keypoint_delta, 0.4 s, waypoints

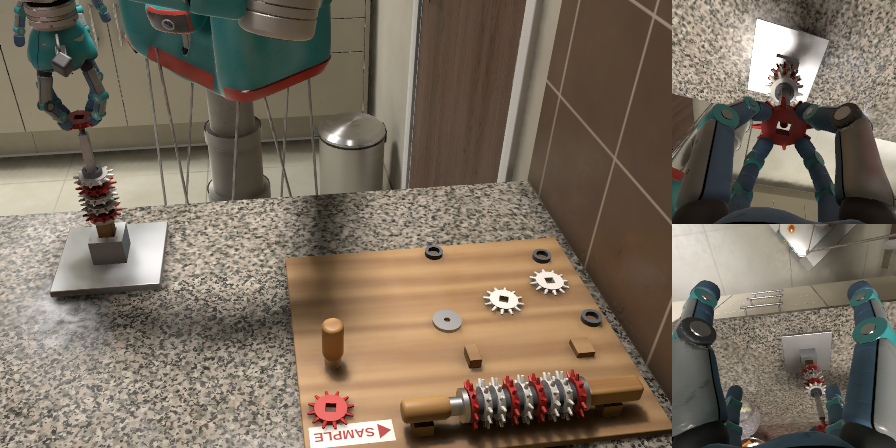R -431 390 1063, 0 100 0, 71 0 -70, 126, tips 0 -73 123, 72 0 123, 0 72 123, -72 0 123. L -349 428 841, 0 100 1, -40 1 -92, 34, tips 0 23 123, 23 0 123, 0 -24 123, -24 0 123. Base. Camera 1568, 0 59 81, 100 0 0

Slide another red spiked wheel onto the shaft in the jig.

R500500500 L498517502507500515496500487t500485493i480501492m500520490r520501491 B500500500
